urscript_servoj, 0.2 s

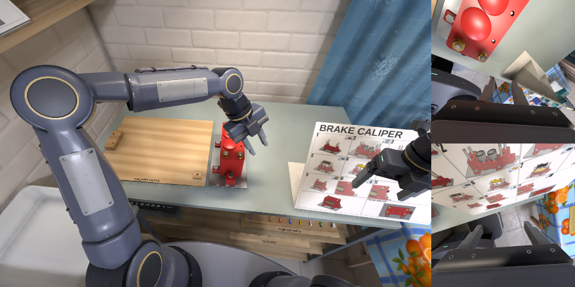R joints -62 -11 -62 105 -30 81 13, 340 -341 1023, 1 0 -100, -14 -99 0, 92. L joints 3 32 42 93 -12 60 80, 423 -37 1016, -6 -50 -87, 64 -68 35, 36. Torso joints 452. Base. Head 12 50. Camera 47 15 1461, 62 13 -77, 20 -98 0
servoj([-1.0789, -0.1868, -1.0874, 1.8412, -0.5271, 1.4056, 0.2318]) # right
rq_move(42) # right
servoj([0.0461, 0.5506, 0.7273, 1.6312, -0.2108, 1.0409, 1.3916]) # left
rq_move(172) # left
set_torso([0.452])
set_base([0.000, 0.000, 0.0000])
set_head([0.2032, 0.8781])

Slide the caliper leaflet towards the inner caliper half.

servoj([-1.0794, -0.1845, -1.0923, 1.8442, -0.5254, 1.3996, 0.2290]) # right
servoj([0.0748, 0.5993, 0.7407, 1.5870, -0.0926, 1.0007, 1.5292]) # left
set_torso([0.454])
set_base([0.000, 0.000, 0.0001])
